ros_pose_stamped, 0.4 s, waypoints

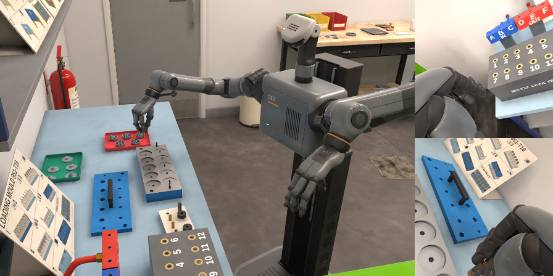R 461 -479 162, 9 2 -100, 95 30 9, 0, tips 17 37 123, 24 52 125, 6 54 125, -14 42 56. L 424 404 330, -1 0 -100, -100 -7 1, 96, tips 17 13 122, 29 -106 123, 6 -107 125, -18 -107 121. Base. Camera 1100 965 928, -49 -74 -46, -83 55 1
right_pose: {position: {x: 0.4609, y: -0.4786, z: 0.1623}, orientation: {x: 0.590, y: 0.806, z: 0.036, w: 0.029}}
right_gripper: {position: 0.0000}
right_thumb: {thumb_x: 0.0168, thumb_y: 0.0372, thumb_z: 0.1231}
right_index: {index_x: 0.0239, index_y: 0.0520, index_z: 0.1246}
right_middle: {middle_x: 0.0056, middle_y: 0.0542, middle_z: 0.1249}
right_ring: {ring_x: -0.0135, ring_y: 0.0424, ring_z: 0.0563}
left_pose: {position: {x: 0.4242, y: 0.4039, z: 0.3300}, orientation: {x: 0.732, y: -0.681, z: -0.002, w: 0.002}}
left_gripper: {position: 0.0960}
left_thumb: {thumb_x: 0.0169, thumb_y: 0.0127, thumb_z: 0.1220}
left_index: {index_x: 0.0291, index_y: -0.1060, index_z: 0.1235}
left_middle: {middle_x: 0.0056, middle_y: -0.1069, middle_z: 0.1246}
left_ring: {ring_x: -0.0180, ring_y: -0.1070, ring_z: 0.1210}
base: {forward: 0.0000, left: 0.0000, turn_left: 0.000}

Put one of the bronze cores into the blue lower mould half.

right_pose: {position: {x: 0.4612, y: -0.4786, z: 0.0921}, orientation: {x: 0.590, y: 0.806, z: 0.035, w: 0.031}}
right_thumb: {thumb_x: 0.0176, thumb_y: 0.0469, thumb_z: 0.1202}
right_index: {index_x: 0.0239, index_y: 0.0480, index_z: 0.1232}
right_middle: {middle_x: 0.0056, middle_y: 0.0488, middle_z: 0.1223}
right_ring: {ring_x: -0.0133, ring_y: 0.0417, ring_z: 0.0570}
left_pose: {position: {x: 0.4242, y: 0.4043, z: 0.3302}, orientation: {x: 0.732, y: -0.681, z: -0.002, w: 0.002}}
base: {forward: -0.0001, left: 0.0000, turn_left: 0.000}
